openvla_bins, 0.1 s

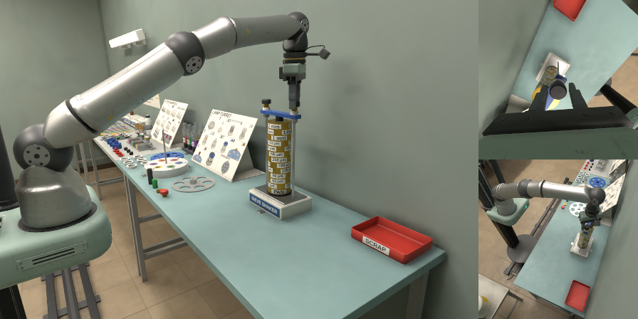R 171 -171 976, 4 96 29, -37 28 -88, 42. Base. Camera 500, -3 -96 -29

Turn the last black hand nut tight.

128 127 128 126 87 115 96 128 128 128
